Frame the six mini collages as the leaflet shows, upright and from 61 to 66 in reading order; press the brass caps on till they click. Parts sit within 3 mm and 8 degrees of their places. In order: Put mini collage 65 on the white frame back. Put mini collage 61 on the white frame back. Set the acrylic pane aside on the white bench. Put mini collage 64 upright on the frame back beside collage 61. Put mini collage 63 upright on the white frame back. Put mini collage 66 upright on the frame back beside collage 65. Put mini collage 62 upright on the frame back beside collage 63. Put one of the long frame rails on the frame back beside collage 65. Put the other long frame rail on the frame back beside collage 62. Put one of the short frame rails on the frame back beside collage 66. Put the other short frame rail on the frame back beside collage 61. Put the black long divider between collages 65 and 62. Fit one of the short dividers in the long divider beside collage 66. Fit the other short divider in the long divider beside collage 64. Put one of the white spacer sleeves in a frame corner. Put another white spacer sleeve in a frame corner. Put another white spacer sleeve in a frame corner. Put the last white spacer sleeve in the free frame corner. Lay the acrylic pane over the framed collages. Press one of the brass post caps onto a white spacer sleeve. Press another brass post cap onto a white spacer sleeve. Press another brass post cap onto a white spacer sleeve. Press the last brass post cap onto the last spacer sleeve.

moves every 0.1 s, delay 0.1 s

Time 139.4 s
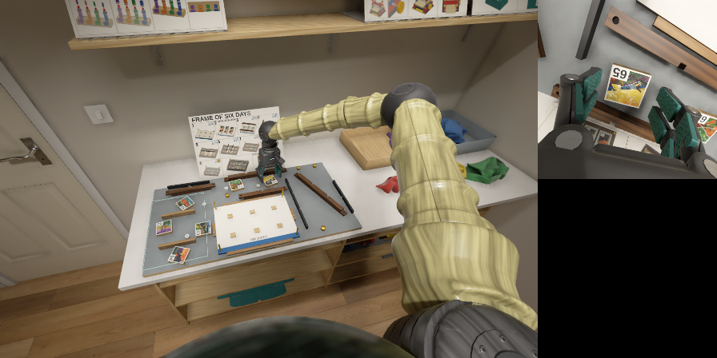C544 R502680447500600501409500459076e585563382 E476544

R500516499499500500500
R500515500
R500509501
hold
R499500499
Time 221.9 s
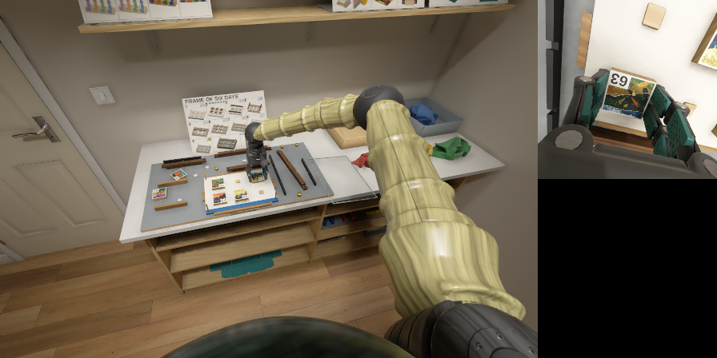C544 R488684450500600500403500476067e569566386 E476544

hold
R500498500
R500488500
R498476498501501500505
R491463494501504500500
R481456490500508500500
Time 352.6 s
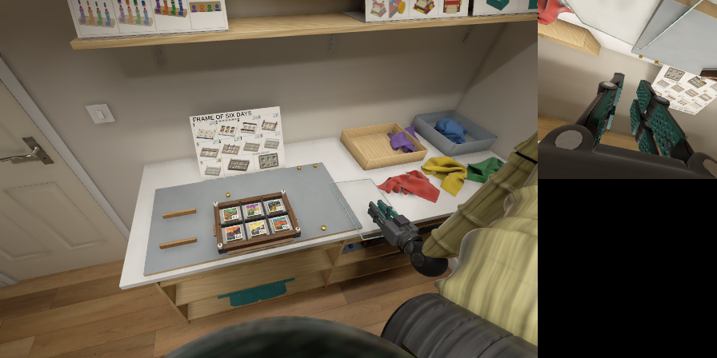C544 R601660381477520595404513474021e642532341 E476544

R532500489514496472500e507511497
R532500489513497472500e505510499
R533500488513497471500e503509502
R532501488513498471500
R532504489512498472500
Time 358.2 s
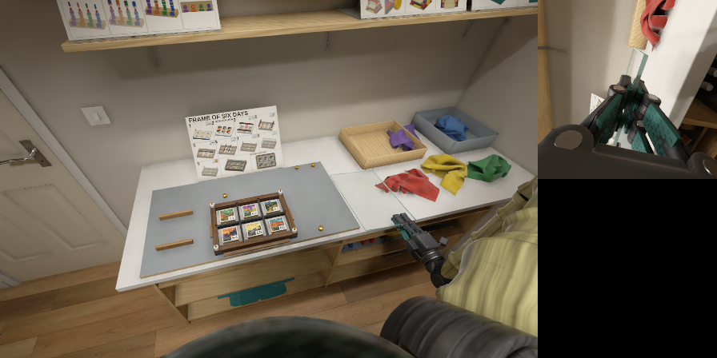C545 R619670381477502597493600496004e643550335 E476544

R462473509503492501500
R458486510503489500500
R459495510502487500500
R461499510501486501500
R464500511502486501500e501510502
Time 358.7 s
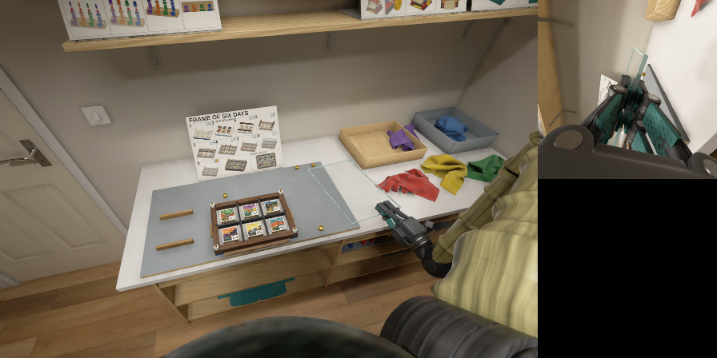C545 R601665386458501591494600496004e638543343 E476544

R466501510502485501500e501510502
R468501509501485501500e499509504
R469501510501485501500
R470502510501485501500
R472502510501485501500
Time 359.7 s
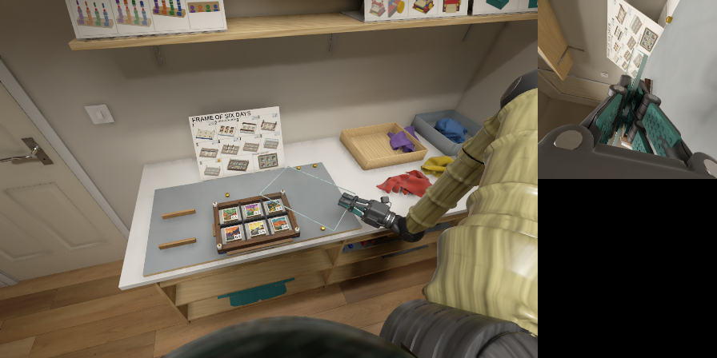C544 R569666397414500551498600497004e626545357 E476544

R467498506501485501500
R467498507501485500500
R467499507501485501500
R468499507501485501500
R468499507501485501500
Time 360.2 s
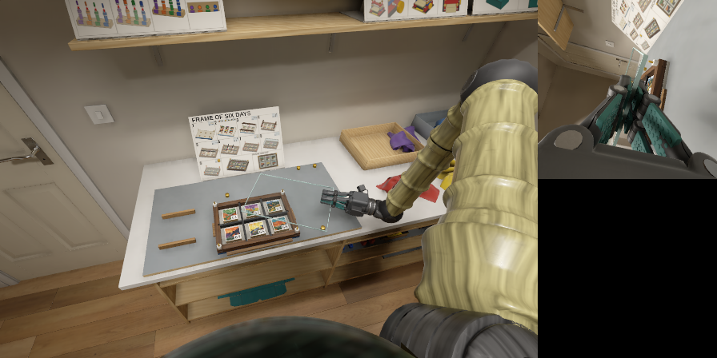C544 R551665402402500521499600498004e612546368 E476544

R468499508500485501500
R468500508500486502500
R468500509500486502500e472508514
R466499509500487502500
R464498508501487501500
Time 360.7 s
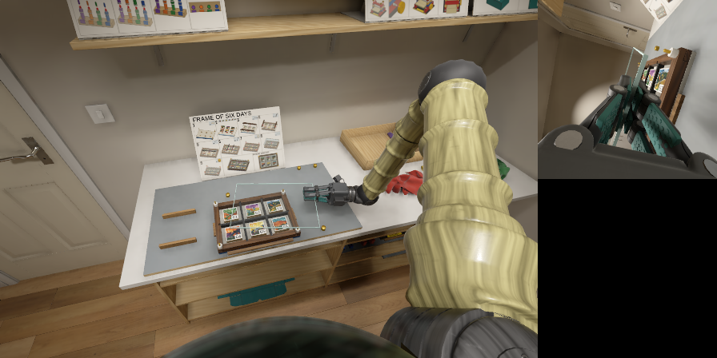C544 R536665406400499496499600499004e595549376 E476544

R462499507501488501500
R464502508500489502500
R471508507499492502500
R479513505499495501500
R488514502500498501500
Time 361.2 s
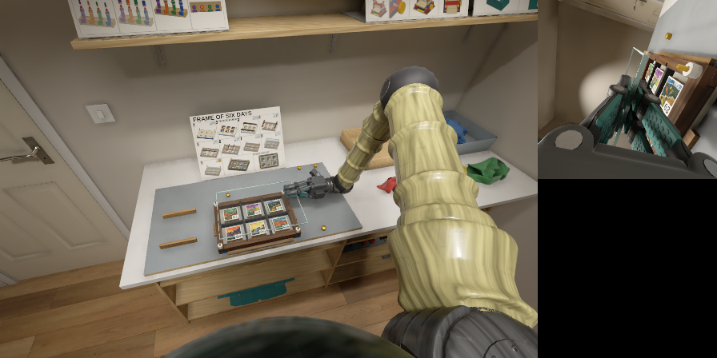C544 R519669410403499477499600499004e579556383 E476544

R495511500
R499506499
hold
hold
hold
R499498499499499502500
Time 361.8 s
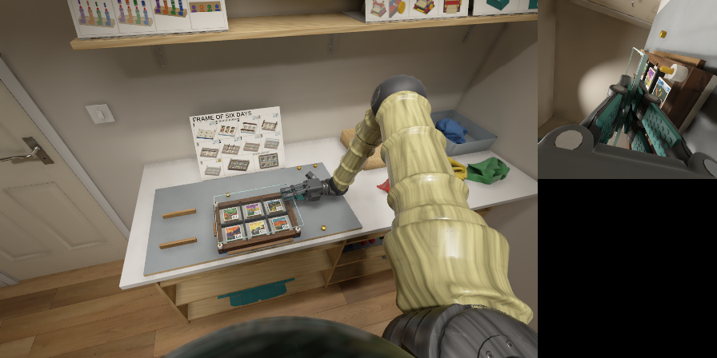C544 R518672410403499477499600500004e578559383 E476544

R499499499
R497502499
R495505499498500501500
R495505499498500502500
R495504499
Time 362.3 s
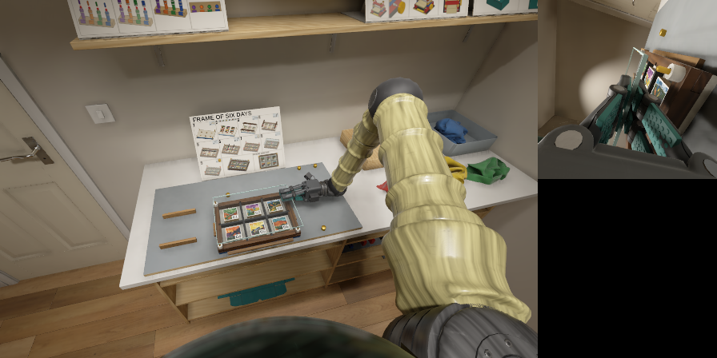C544 R517674410403497476498600499004e577562384 E476544

hold
hold
hold
hold
R500499500
R501500500
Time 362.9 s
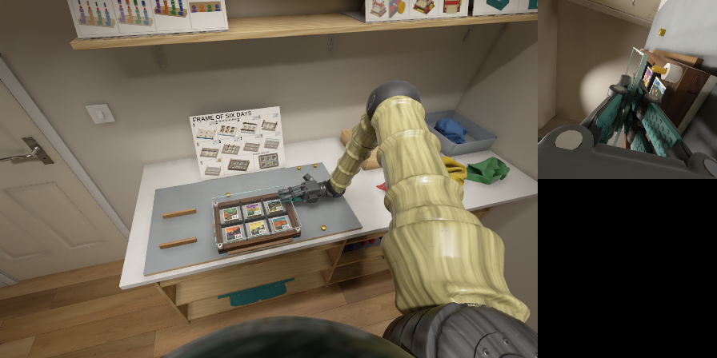C544 R516675410403497476497600499004e576563384 E476544

R501500500
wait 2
R500499499
R500500499
R500501499
R499502499499500500500
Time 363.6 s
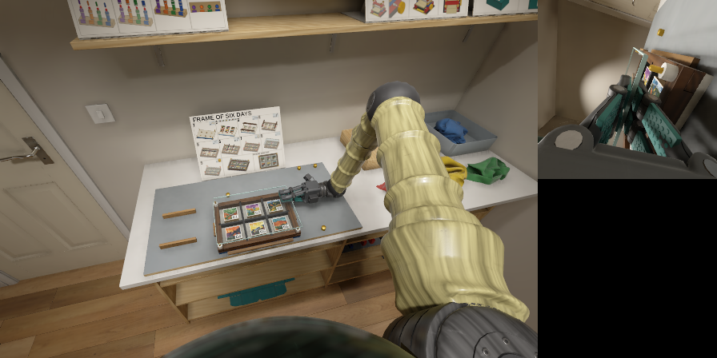C544 R517676410403497476497600499004e576563384 E476544

R499502500
R499502500
R500503499500500501500
R500504499500500500500
R500503499
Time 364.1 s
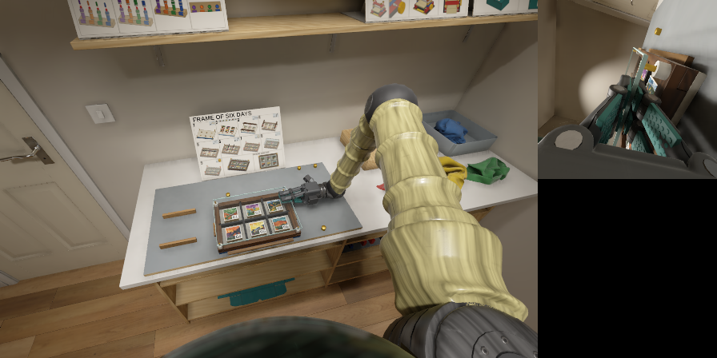C544 R517678410403498476499600499004e576565384 E476544

R500503500
hold
hold
R500495499
R500491499499500502500
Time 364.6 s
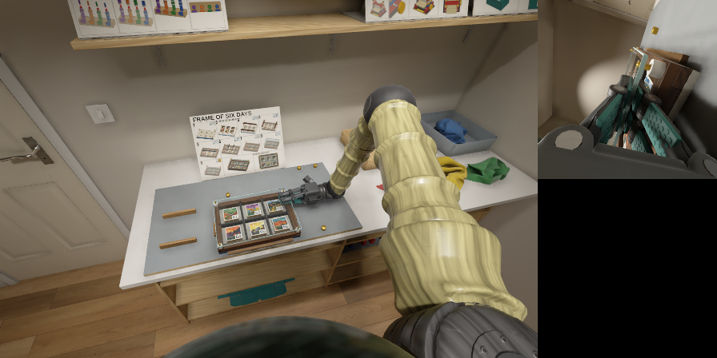C544 R517678410403499476499600499004e575565384 E476544

R500489499499500503500
R500491499
R499495499499500502500
R499498500
hold
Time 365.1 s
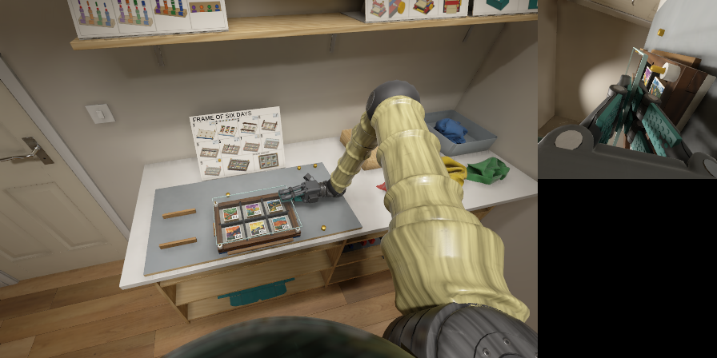C544 R517675410403497476498600499004e576563384 E476544

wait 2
R500500499
R500502499
R499502499
R498502499
R498502499499500500500
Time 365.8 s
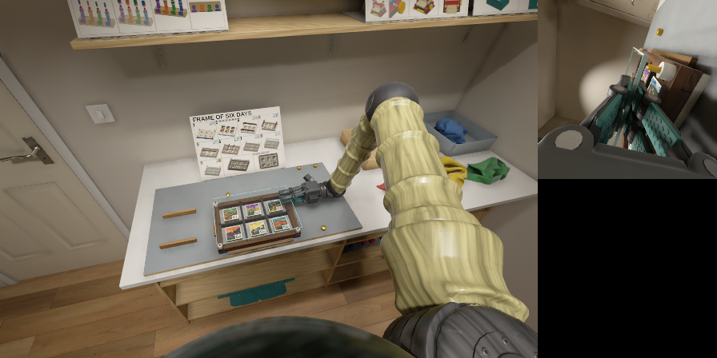C544 R517676410403497476498600499004e576564384 E476544

R499501499
R500499499
R501499499
R502499499
R501499500
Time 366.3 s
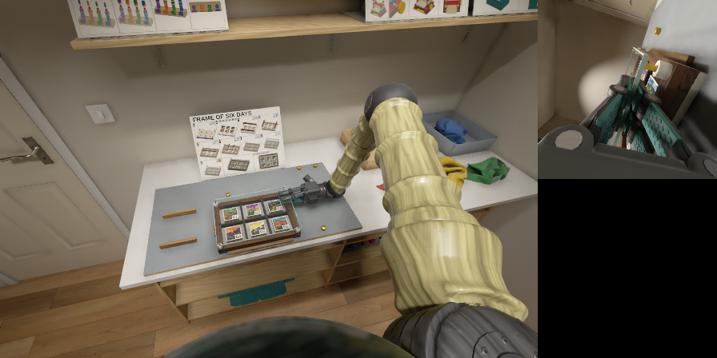C544 R517677410403498476499600499004e575564384 E476544

R501499501
hold
R500499501
R499500501
R499500500
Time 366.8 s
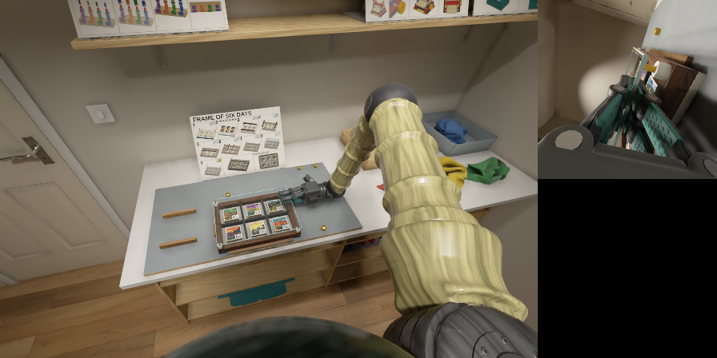C544 R517677411403498476499600499004e575564384 E476544

R499499499
R499499499
R500499499
R500500499
R500500499
R500500499
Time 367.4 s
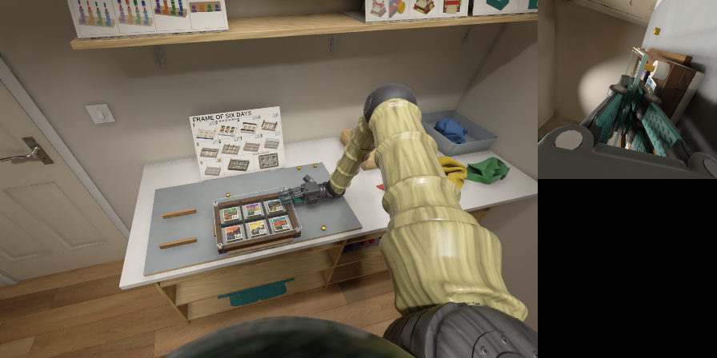C544 R517678410403498476499600499004e575565384 E476544

R500501499500500500500
R500502500
hold
hold
R500498499
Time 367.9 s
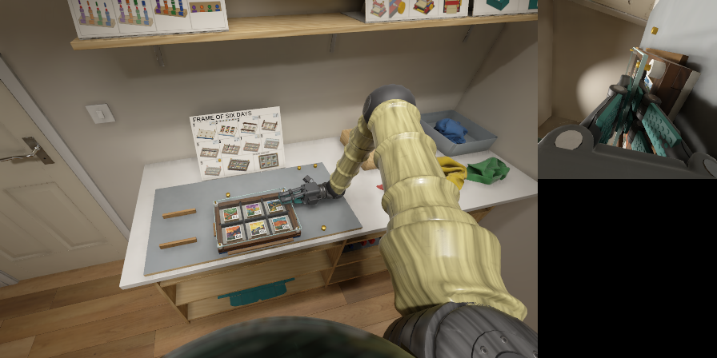C544 R517679411403500476500600500004e575565385 E476544

R500497499500500500510
R500497499500500500506
hold
R499502500499500501500
R500500501
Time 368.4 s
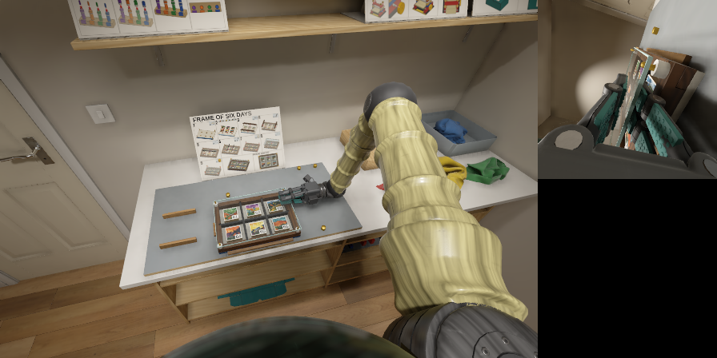C544 R517678411403500476500600500011e575564385 E476544

R505500501
R511501502
R514502503
R515502503e511505498
R517502504
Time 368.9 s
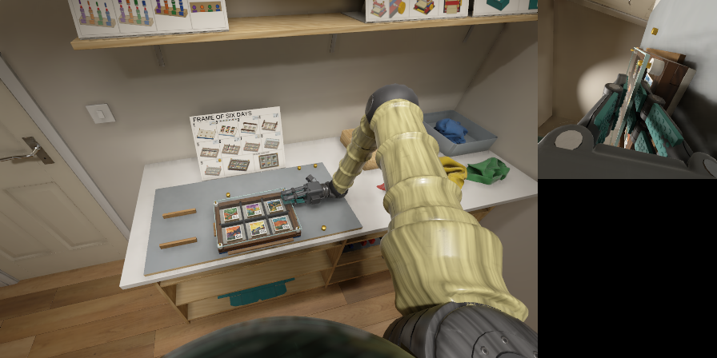C544 R521678412403499476500600500011e578565384 E476544

R519500504
R516490503
R510479501500500500529
R506466497
R506459492500503500500
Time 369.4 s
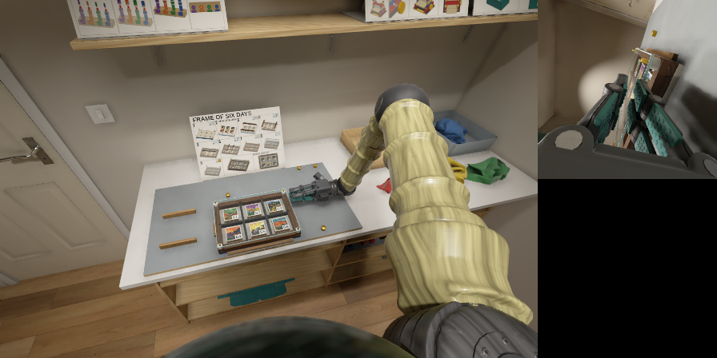C544 R528673413403499476500600499018e583559382 E476544

R507467491500516499500
R508482491500529497500
R509491491500535496500
R508494492499536494500
R508496492498537493500
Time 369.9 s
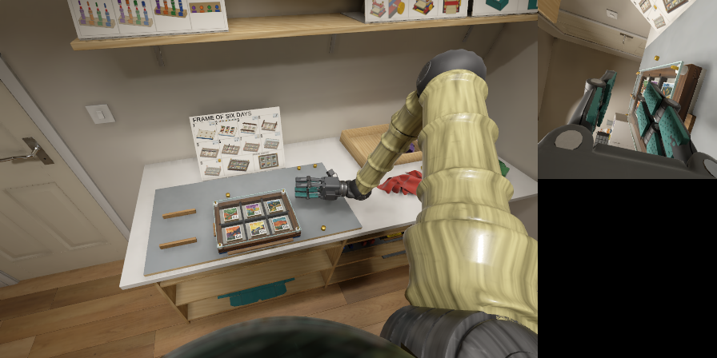C544 R532661409402504519504600499041e603540372 E476544

R507497492497536492500
R508498492495535492500
R508499493494533493500
R508500493493532493500e515500490
R507500493491532493500e507502495
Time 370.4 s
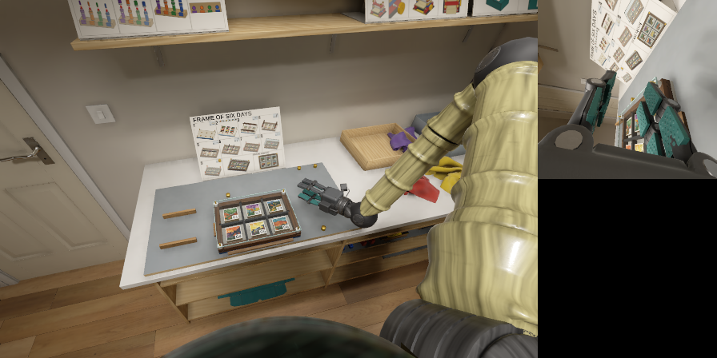C544 R537660405435520573513598485041e618536362 E476544

R507499493490532494500e496501502
R507500493489532495500e486500509
R508501492488532496500e480499512
R508501492487532497500e479498512
R508501492486532498500e480497511
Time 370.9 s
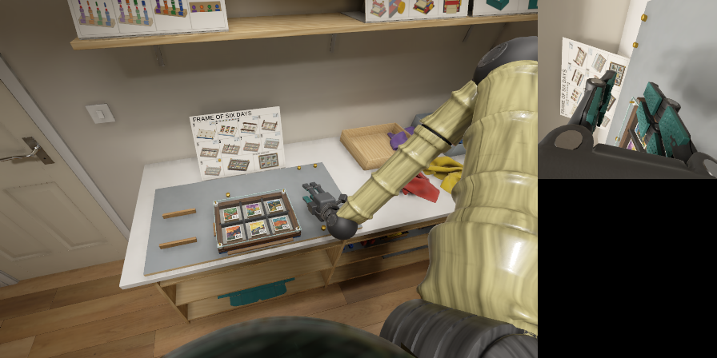C544 R542660401487542590505591459041e613535365 E476544

R508500491484532500500e485496507
R508500491483532502500e491495503
R508500491483532505500e499496499
R509500490482532507500e507498495
R509501490482532510500e517500491
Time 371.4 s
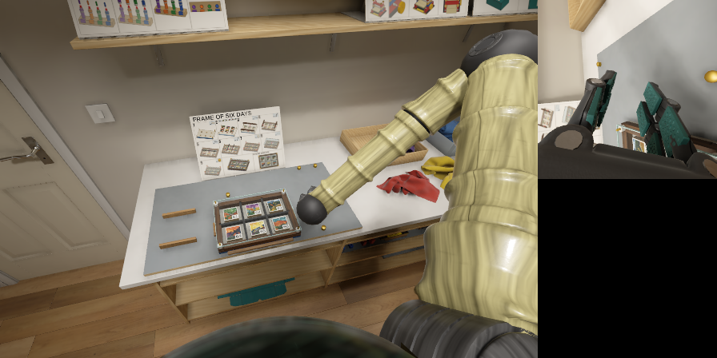C544 R547661395534570562466571438041e611533366 E476544

R509501489482531513500e528505485
R508501489482529516500e538511479
R508502488483528519500
R509505488485525522500
R510507488486522524500
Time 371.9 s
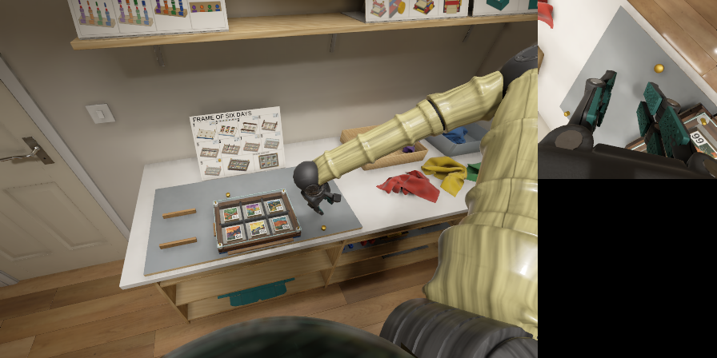C544 R552663387528594518420533450041e632540353 E476544

R510511488487516524500
R508517489490511522500
R505527494494507514500
R502533499
R500529501e491505511
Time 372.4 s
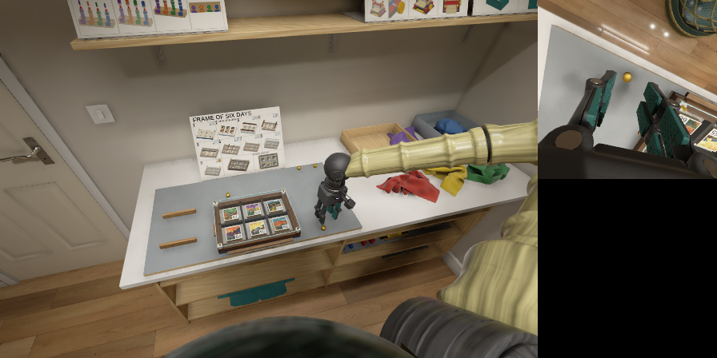C544 R554672383499600500407499464041e648555340 E476544

R499519500e495504507
R501508499
R500501499
hold
hold
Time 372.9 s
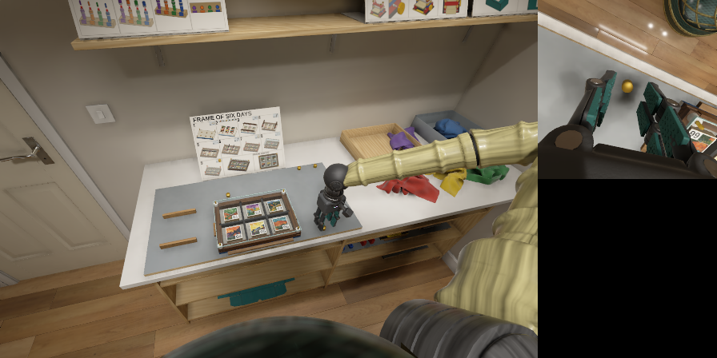C544 R555679383500600500407500464041e647556342 E476544

hold
hold
R500508499500500500486
R500516499
R500518499
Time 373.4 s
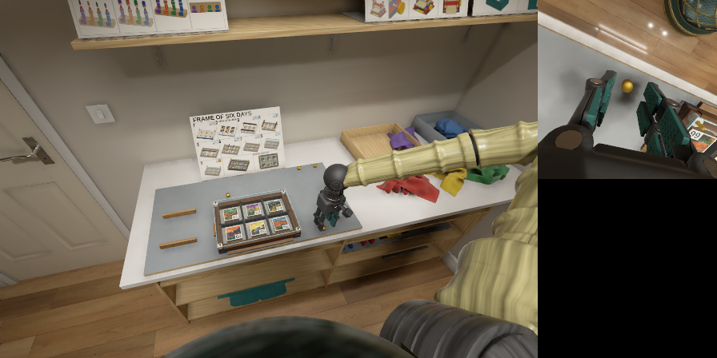C544 R555682383500600500407500464035e646556344 E476544

R500513499
R500507499
hold
hold
R500499500500500500473
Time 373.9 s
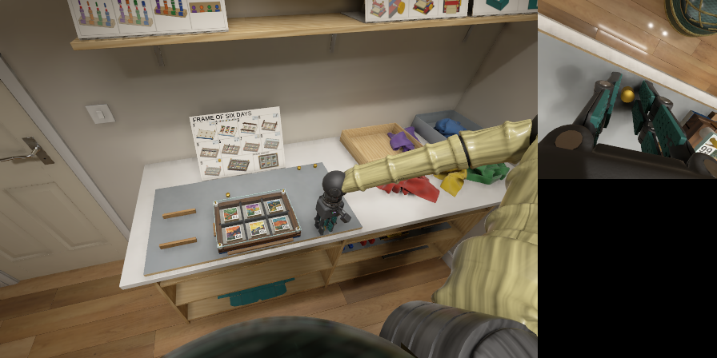C544 R555687382500600500407500464027e644557346 E476544

hold
hold
R499500499
hold
hold
